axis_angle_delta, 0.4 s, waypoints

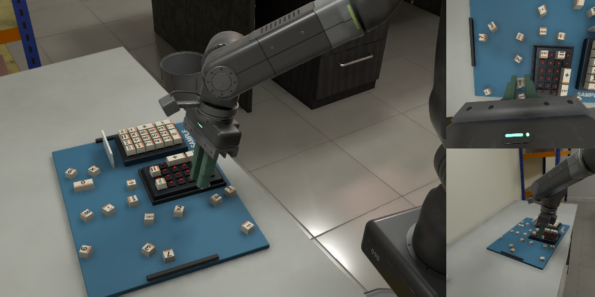R 484 -202 75, 25 4 -97, 16 -99 0, 15. Base. Camera 697 492 685, -28 -75 -60, -94 35 -1

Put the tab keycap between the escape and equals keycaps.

position: 3.2 -3.9 0.0; rotation: 0.00 0.01 -1.00 49.6; gripper: 1.2
base: 0.0 0.0 0.0
